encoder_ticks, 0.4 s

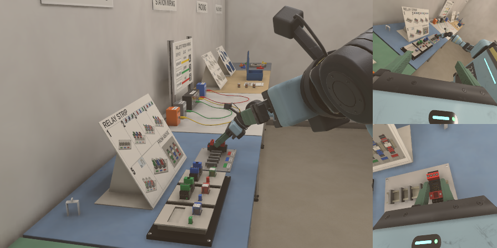R joints -5 62 18 76 -110 39 -9, 418 -721 51, 68 -19 -70, -26 -97 0, 28. L joints 65 49 -19 110 -61 76 -11, 415 182 425, 9 -94 -34, -94 -19 29, 110. Torso joints 506. Base. Camera 565 683 542, -1 -96 -28, -100 2 -3
1989,2757,2252,2912,802,2497,1944,28,2783,2605,1831,3300,1360,2917,1919,110,506,0,0,2048

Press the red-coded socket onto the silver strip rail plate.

2030,2748,2207,2871,817,2498,1916,0,2794,2600,1825,3298,1354,2917,1925,110,505,0,0,2048
